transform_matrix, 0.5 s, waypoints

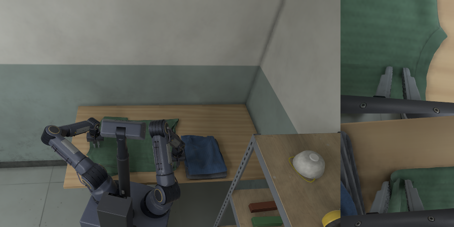R 410 -197 30, 0 0 -100, -32 95 0, 25. L 447 372 14, 0 0 -100, -32 95 0, 16. Base. Camera -716 -264 1603, 71 9 -70, 20 -98 8
right matrix: -0.947 -0.322 0.003 0.410 -0.322 0.947 0.000 -0.197 -0.003 -0.001 -1.000 0.030; gripper: 0.025
left matrix: -0.948 -0.318 0.000 0.447 -0.318 0.948 -0.005 0.372 0.002 -0.004 -1.000 0.014; gripper: 0.016
base: 0.000 0.000 0.000

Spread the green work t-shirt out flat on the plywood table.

right matrix: -0.947 -0.321 0.003 0.410 -0.321 0.947 0.001 -0.197 -0.003 0.000 -1.000 0.030
left matrix: -0.948 -0.319 -0.001 0.438 -0.319 0.948 -0.002 0.400 0.002 -0.002 -1.000 0.012
